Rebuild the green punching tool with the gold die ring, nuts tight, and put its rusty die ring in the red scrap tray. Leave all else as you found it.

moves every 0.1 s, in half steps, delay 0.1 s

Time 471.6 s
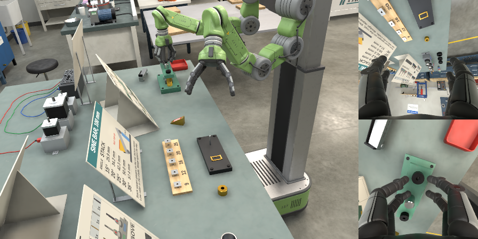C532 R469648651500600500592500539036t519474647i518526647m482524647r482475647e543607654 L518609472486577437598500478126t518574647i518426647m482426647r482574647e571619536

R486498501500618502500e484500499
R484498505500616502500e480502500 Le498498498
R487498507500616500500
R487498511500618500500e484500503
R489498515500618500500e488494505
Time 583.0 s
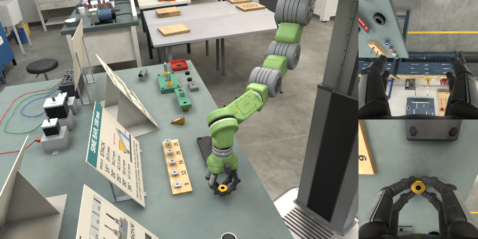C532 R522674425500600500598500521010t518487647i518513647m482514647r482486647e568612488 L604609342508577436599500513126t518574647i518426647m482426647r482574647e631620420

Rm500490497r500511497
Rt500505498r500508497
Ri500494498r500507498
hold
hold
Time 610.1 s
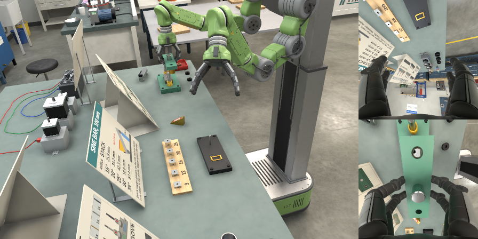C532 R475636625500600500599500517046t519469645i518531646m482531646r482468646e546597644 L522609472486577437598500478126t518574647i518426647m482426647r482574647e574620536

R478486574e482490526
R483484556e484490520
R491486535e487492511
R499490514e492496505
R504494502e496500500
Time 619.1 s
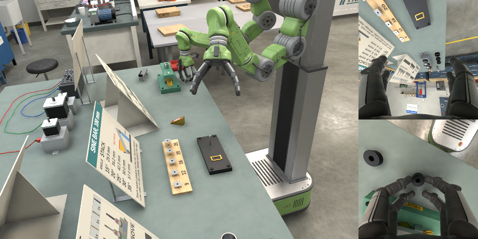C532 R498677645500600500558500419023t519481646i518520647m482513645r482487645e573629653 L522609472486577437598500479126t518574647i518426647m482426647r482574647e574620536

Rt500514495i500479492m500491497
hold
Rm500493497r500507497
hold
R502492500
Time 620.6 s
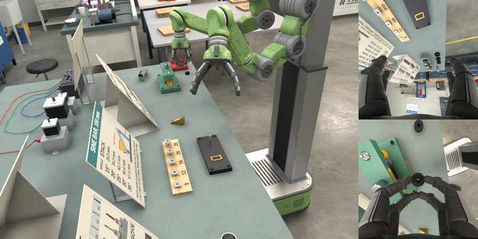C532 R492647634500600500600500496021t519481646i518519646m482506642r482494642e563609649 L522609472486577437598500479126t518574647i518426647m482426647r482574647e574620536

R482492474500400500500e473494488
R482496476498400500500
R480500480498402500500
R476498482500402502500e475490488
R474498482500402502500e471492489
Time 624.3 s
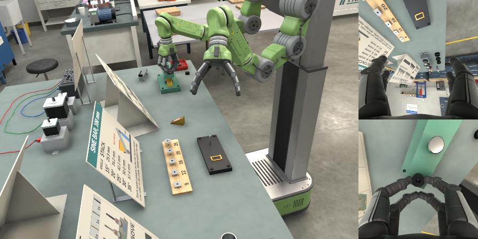C532 R475649617500600501587500548021t519482646i518519646m482506642r482494642e546609641 L522609472486577437598500479126t518574647i518426647m482426647r482574647e573620536

R484498503498614502500e486498497
R487498507500614502500e486498497
R487498509500614500500e486498499
R487500513500614500500e484502501 Le504496500
R491498515500614500500e488504503
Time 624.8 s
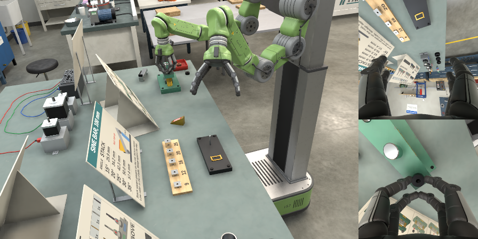C532 R471649617500600500584500446021t519482646i518519646m482506642r482494642e542608640 L522610471486577437598500479126t518574647i518426647m482426647r482574647e573621536

R494498519500614502500e492502505
R496500518500614502500e494498505
R500498520500612500500e499498506
R504498520500614500500e501500506
R508500519500614500500e503504508
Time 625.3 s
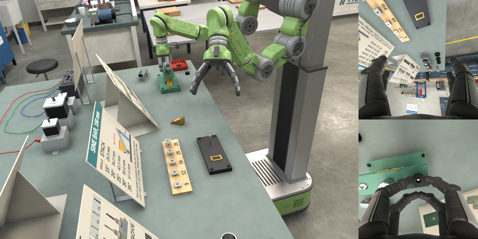C532 R469649621500600500492500400021t519482646i518519646m482506642r482494642e541609641 L522609472486577437598500479126t518574647i518426647m482426647r482574647e574620536

R512498517500614500500e505502508
R513498515500614500500e507500505
R515500513500614500500e510498505 Le498500500
R517498509500612500500e512498505 Le498502500
R519498506500610500500
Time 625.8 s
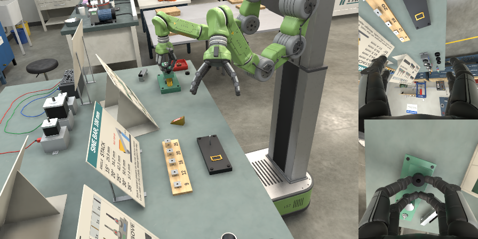C532 R472649624500600500408500460021t519482646i518519646m482506642r482494642e543609643 L522609472486577437598500479126t518574647i518426647m482426647r482574647e574620536

R516498503500590500500
R512500501500564500500t500512496i500480492m500492496r500509496
R508500501500534500500t500504499i500493498m500497499r500503499
Rt500499500i500501500m500501500r500499500
R502500504i500501500m500501500r500499500
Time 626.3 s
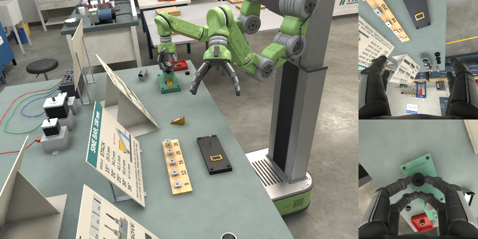C532 R474649625500600500402500521023t519481646i518520647m482506642r482494643e545612643 L522609472486577437598500479126t518574647i518426647m482426647r482574647e574620536

R501500506500496500500t500501500i500499500m500499500r500501500
R501498506500494500500t500500499i500499500m500500499r500500499
R501498506500490500500t500497500i500503500m500503500r500497500
R496496504500472500500t500492500i500507500m500513502r500487502
R494492503500448500500t500491500m500515503r500485503
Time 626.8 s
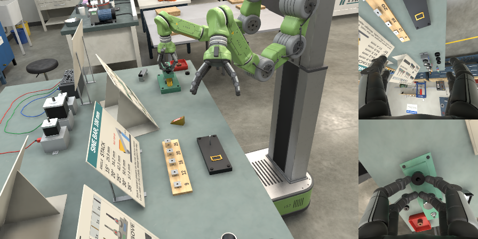C532 R474649626500600500401500514028t519478646i518522647m482509642r482491643e545612644 L522609472486577437598500479126t518574647i518426647m482426647r482574647e574620536

R490490499500420500500t500496500i500503500m500513503r500487503
R486492495500396500500t500501500i500499500m500508502r500492502
R485494493500386500500m500505501r500495501
R487498491500384500500i500499500m500503501
R491498487500382500500
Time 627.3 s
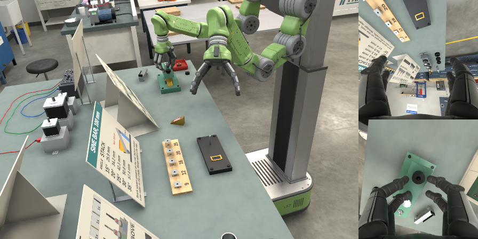C532 R470648624500600501426501433036t519474646i518526647m482524646r482476646e542606643 L522609472486577437598500479126t518574647i518426647m482426647r482574647e574620536

R495498484500382500500
R499498484498384500500
R502498482500384500500
R507498483500384500500
R511498485500384500500
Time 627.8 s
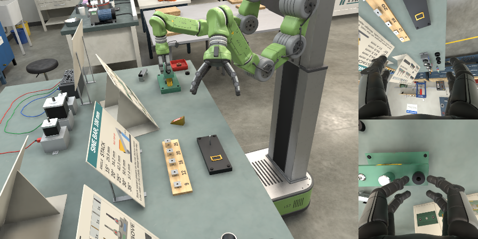C532 R469648620500600500528500404036t519474646i518526647m482526647r482475646e541601641 L522609472486577437598500479126t518574647i518426647m482426647r482574647e574620536

R513500487500384500500
R517498488500382500500e510496497
R520498494500384500500e512502499 Le498502498
R520500498500384500500e512506501
R518498502500384500500e510510501
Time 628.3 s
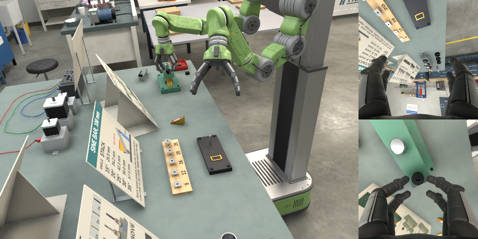C532 R472648616500600500598500482036t519474646i518526647m482526647r482475646e545598640 L522609472486577437598500479126t518574647i518426647m482426647r482574647e574620536

R518498504500384500500e510510503
R519500508500384498500e510506505
R517498513500382498500e508508505
R515500515500382500500e509508507
R512500517500384500500e507510507
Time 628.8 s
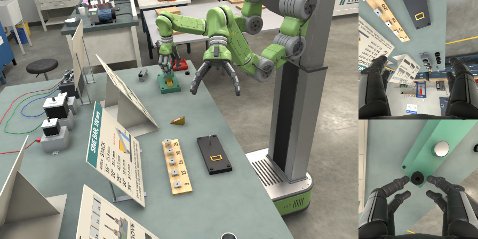C532 R477648618500600500560500580036t519474646i518526647m482526647r482475646e548600642 L522609472486577437598500479126t518574647i518426647m482426647r482574647e574620536

R506502520500384500500e501508506
R502504520500386500500t500502500i500498500m500499500r500501500e499504506
R501504516500406500500t500504499i500493498m500494498r500506499e498496504
R501506512500434500500t500502500i500497500m500498500r500501500e498496502
R501504506500466500500t500504500i500495500m500494500r500506500
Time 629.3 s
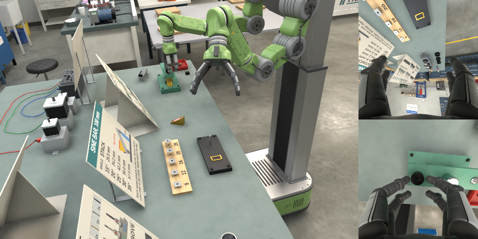C532 R478649622500600500467500594029t519477646i518522646m482523646r482477646e550602644 L522609472486577437598500479126t518574647i518426647m482426647r482574647e573620536

Ri500497501m500497501r500503501
R502498502500498500500t500504500i500495500m500496500
Rt500499500i500498500m500496500r500504500
Rt500501500m500499500r500501500
Rt500508498i500489496m500491497r500510497
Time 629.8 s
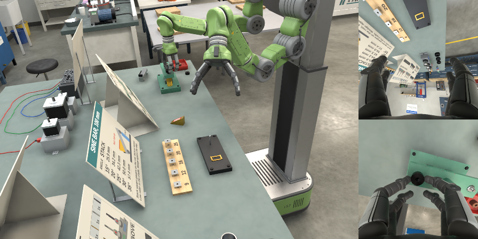C532 R477649623500600500457500590026t519478647i518520647m482518646r482482646e550601644 L522609472486577437598500479126t518574647i518426647m482426647r482574647e574620536

Rt500515495i500480492m500483493r500518493
Rt500518493i500475489m500478490r500522490
Rm500485493
Rt499519493i500474489m500488495r500512495
hold
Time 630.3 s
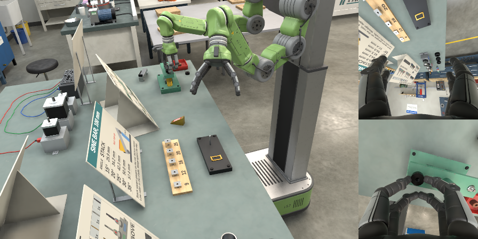C532 R477649623500600500458500591022t519480646i518518646m482506642r482494642e550601644 L522609472486577437598500479126t518574647i518426647m482426647r482574647e574620536

hold
R504498498500524500500t500522490i500470485m500484491r500516491
R503498494500554500500t500531484i500459475m500473482r500527482
R503498490500584500500
R503498486500606502500t501531484i500458475m500473482r500528482
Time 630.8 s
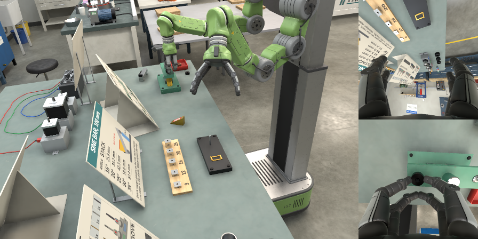C532 R478649622500600500484500599020t518481646i518517646m482505642r482495642e550602643 L522609472486577437598500479126t518574647i518426647m482426647r482574647e574620536

R499498484500616502500
R493498485500618500500
R489498489500618500500
R487498491500616500500i500459476m500474483r500526483e481508490
R484498495500618502500t500530485e483500491
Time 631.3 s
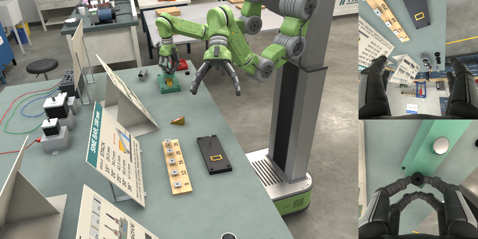C532 R476649617500600500580500560020t519481646i518517646m482505642r482495642e547608641 L522609472486577437598500479126t518574647i518426647m482426647r482574647e574620536

R482498500500618502500e479502494 Le498498498
R482498504500618500500t500529485i500460476m500475484r500525483e480502496 Le498496500
R483498508500618500500e480502498 Le500496500
R485498513500618502500t500528486i500461478m500476485r500524485e484502499 Le500496500
R487498517500618502500e486500503 Le500496500
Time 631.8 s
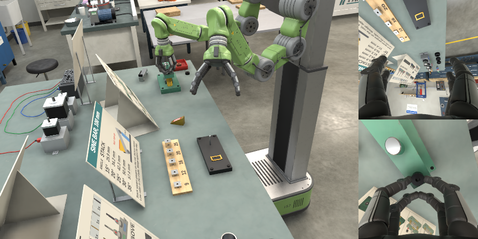C532 R471650616500600500589500454020t518481646i518518646m482505642r482495642e542609639 L522610472486577437598500478126t518574647i518426647m482426647r482574647e574620536

R492498519500618500500e488500505 Le500496500
R494498521500618500500e492498505
R498498522500618502500e497500506
R502498524500616502500e501500508
R506498524500616500500e503498508
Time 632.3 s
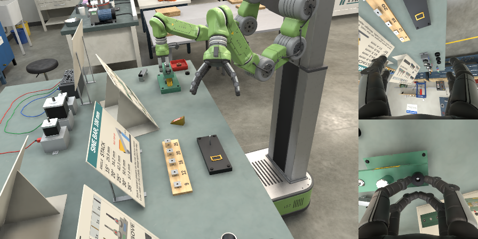C532 R468650621500600500497500400020t518482646i518518647m482505642r482495642e540609641 L522610472486577437598500479126t518574647i518426647m482426647r482574647e574620536

R510498521500618500500e505500508
R516498519500618500500t500527487i499461478m500477486e509502507
R518498517500618500500i499461478r500523485e509502507
R519498512500618500500t500526487i499461478e510500505
R521498508500612500500i499462479r500522486e512496505 Le494504497
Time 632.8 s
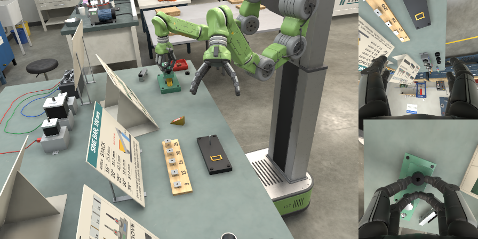C532 R471650625500600500409500459020t518482646i518518647m482505642r482495642e543610643 L522609472486577437598500478126t518574647i518426647m482426647r482574647e575619536

R518498504500592500500i499462480m500478487e510498501
R514498503500566498500t500520491i499470486m500483490r500517490
R508498501500536498500t500507498i500489497m500494498r500506498
R504498502500510500500t500499500i500499500m500501500r500499500
Rt500499500i500501500
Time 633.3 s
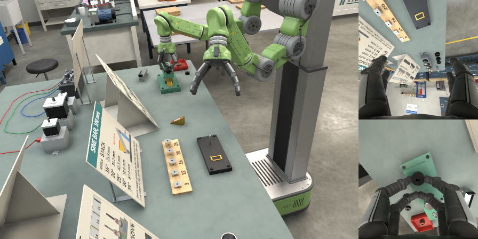C532 R474649625500600501402500521022t518481647i518519647m482506643r482494643e546610644 L522609472486577437598500479126t518574647i518426647m482426647r482574647e574620536

R502500502500496500500t500501499i500499499m500499499r500501499
R502500502500496500500t500501499i500499499m500499499r500501499
R500498502500492500500t500497500i500502500m500503500r500498500
R496494502500472500500t500492500i500507499m500513502r500486502
R494490503498448500500t500491500i500507499m500515503r500484503
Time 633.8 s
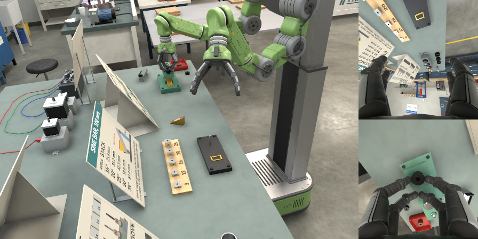C532 R474649626500600501401500514027t518478646i518521647m482508642r482492643e546610644 L522609472486577437598500479126t518574647i518426647m482426647r482574647e574620536

R490490501500418500500t500496500i500504499m500514503r500486503
R486492497500394500500t500501500i500501500r500492502
R485496493500386500500t500503500m500505501r500496501e488466495 Le498502500
R487498489500384500500m500503501
R491498485500384500500r500498500
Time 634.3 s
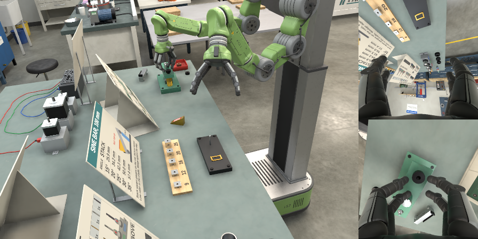C532 R470648624500600500426500432037t518474646i518526646m482524646r482476646e543604643 L522609472486577437598500478126t518574647i518426647m482426647r482574647e574620536

R495498484500384500500
R499498484500384500500
R503498484500384500500
R507498483500384500500
R511498485500382500500e503500494
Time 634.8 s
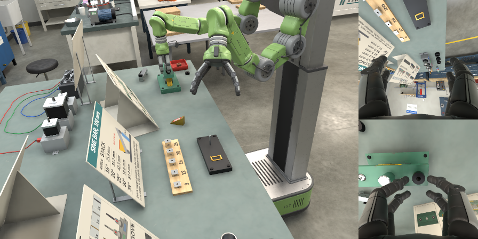C532 R469648620500600501528500404036t518474646i518526646m482526646r482474646e542597641 L522609472486577437598500479126t518574647i518426647m482426647r482574647e574620536

R515500487500382500500e506510495
R517498488500384500500e508506497
R517496492500384500500e510504499
R520500498500384500500e510506501
R520500502500384500500e510508503
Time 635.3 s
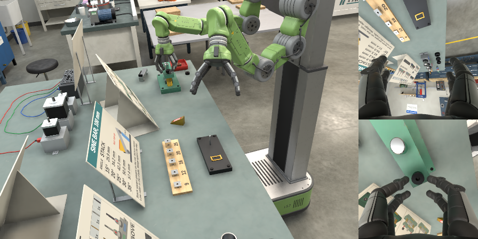C532 R472648616500600500598500482036t518474646i518526646m482526646r482474646e545598640 L522609472486577437598500479126t518574647i518426647m482426647r482574647e574620536

R521500506500382498500e510510503
R519498508500382498500e510508505
R515498513500384500500e508508505
R513498515500384500500e508508505
R512500517500382500500e505512506 Le498498498
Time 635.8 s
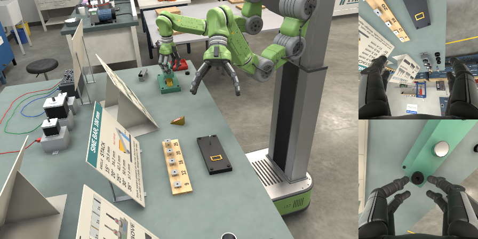C532 R477648618500600500560500580036t518474646i518526646m482526646r482474646e549600642 L522609472486577437598500479126t518574647i518426647m482426647r482574647e574620536

R506502520500382500500e503506506
R504506520500388500500t500502500i500498500m500499500r500502500e501502506
R501506516500408500500t500506499i500491498m500491498r500509498e498498504
R501508512500434500500t500502500i500498500m500498500r500501500e498498502
R501504508500464500500t500504500i500496500m500496500r500504500e496498500
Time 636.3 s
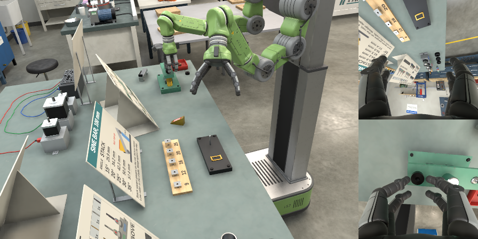C532 R478649622500600500467500594028t518478646i518522646m482522646r482478646e551602644 L522609472486577437598500479126t518574647i518426647m482426647r482574647e574620536

Rt500499501i500497501m500497501r500502501
hold
Ri500496500m500496500r500504500
Ri500500501m500496500r500504500
Rt500509497i500488496m500489496r500511496
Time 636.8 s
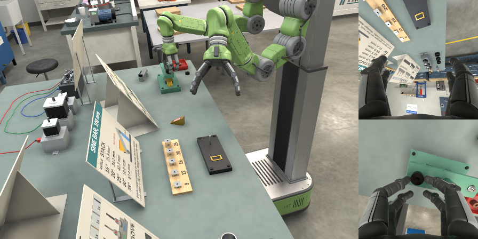C532 R477650623500600500458500591026t518477647i518519647m482518646r482482646e551602644 L522609472486577437598500479126t518574647i518426647m482426647r482574647e574620536

Rt500523491i500470486m500472486r500528487
Rt500523490i500468484m500472485r500527486
Ri500470485m500482490r500518491
R500498500t501524489i500467482m500480489r500519489
Rt501523490i500467483r500519490
Rt501525488i500464480m500478487r500522487
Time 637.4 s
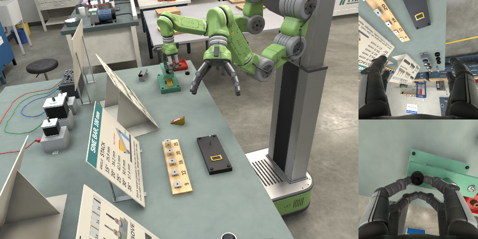C532 R478650623500600500458500591021t518480646i518517646m482505641r482494642e551602644 L522609472486577437598500479126t518574647i518426647m482426647r482574647e574620536

R500498500500504500500t500531484i500458473m500472481r500528481
R502498496500524500500t500534482i500454469m500468477r500532477
R501498492500550500500t500537478i500451463m500465472r500535472
R501498488500582502500t501538477i500449460m500463470r500537470
R499498484500606502500t501537478i500450462m500465472r500536472
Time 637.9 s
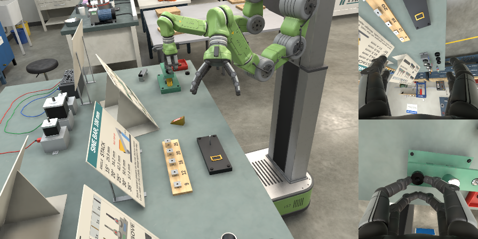C532 R478650622501600500476500597020t518481646i518517646m482504641r482494642e550603644 L522609472486577437598500479126t518574647i518426647m482426647r482574647e574620536

R495498484500618500500t501536479i500451464m500466473r500535473
R489498485500620500500t500535480i500452465m500467474r500535474
R485498489500620502500
R483498493500618502500t500534480i500453466m500467475r500534475e483510491
R482498498500618502500e481500492
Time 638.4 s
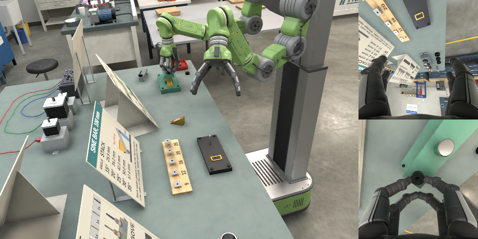C532 R477650617500600500573500569020t518481646i518517646m482504641r482494642e547609641 L522609471486577437598500479126t518574647i518426647m482426647r482574647e574620536

R480498502500620502500t501533481i500453467m500468476r500533476e477502494 Le498498498
R481498508500620500500e480502496 Le498496500
R483496512500620500500
R485498515500620502500e484500499
R488498519500620502500e490496503
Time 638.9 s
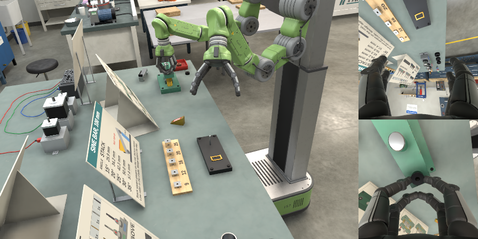C532 R471650616501600500594499465020t517481646i518517646m482504641r482494642e542609639 L522610471486577437598500479126t518574647i518426647m482426647r482574647e574620536

R492498523500620500500e490498505
R496498524500620500500e488504505 Le496498498
R500498526502618500500e495502507
R506498526502618500500e501498506
R510498523500620500500e505498508
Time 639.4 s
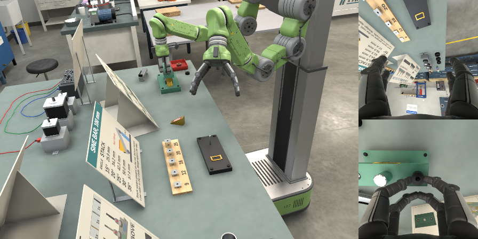C532 R468650620500600500510500400020t518482646i518517646m482504641r482494642e540609641 L522610471486577437598500479126t518574647i518426647m482426647r482574647e574620536

R514498523500620500500e505500508
R518498519500618500500e509502507
R521498514500618500500e509502507
R523498510500620500500e510500505
R523498506500616498500
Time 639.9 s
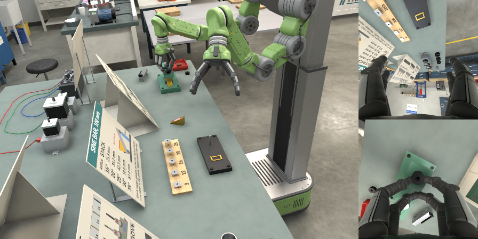C532 R470650625499600500415499448019t518482645i518517646m482504641r482494642e543610643 L522609472486577437598500479126t518574647i518426647m482426647r482574647e574620536

R520498502500594498500t501533481i499452465m500467475r500534475
R516498499500566500500t501526487i499461476m500474482r500527482
R510498497500536500500t500509496i500485494m500490495r500510495
Rt499500500i500500501m500500501r500500501
R502498500t499499500i500501500m500501500r500499500
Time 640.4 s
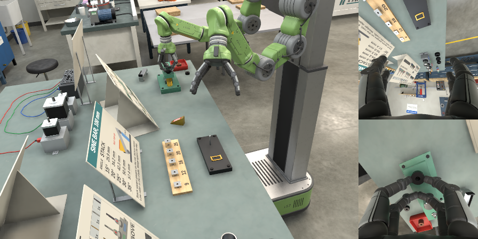C532 R474650626500600501402499520020t518481646i518518646m482504642r482494642e545613644 L522609472486577437598500478126t518574647i518426647m482426647r482574647e575620536

R502498500500496500500i500499500
Rt500500499i500500499m500500499r500500499
R502498502498492500500t500497500i500503500m500503500r500497500
R498494502498472500500t501492500i500506499m500514502r500488502
R494490501500448500500t501493501i500507499m500516503r500486503
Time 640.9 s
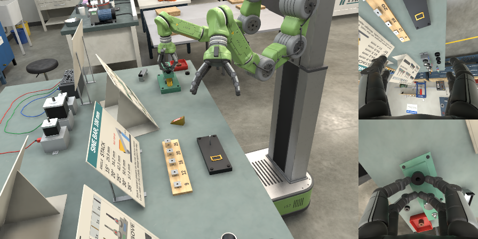C532 R474650626500600500401500517027t518479646i518521647m482507642r482491642e545613644 L522609472486577437598500479126t518574647i518426647m482426647r482574647e574620536

R488488499502418500500t501497501i500504500m500514503r500487503
R486490497500394500500t500502500i500501500m500509502r500492502
R485494493500384500500t500502500r500495501
R487498491500384500500i500499500m500503501
R491498487500384500500
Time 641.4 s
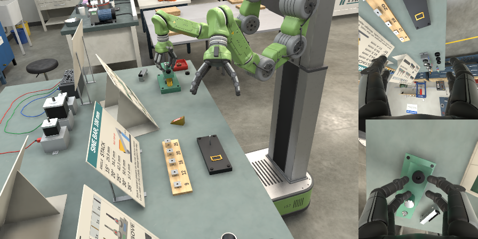C532 R470648625500600500419500441036t518474646i518526646m482524646r482476646e542607643 L522609472486577437598500479126t518574647i518426647m482426647r482574647e574620536

R495498484500384500500
R499498484500384500500
R503498484500384500500
R507498483500382500500
R511498485500384500500
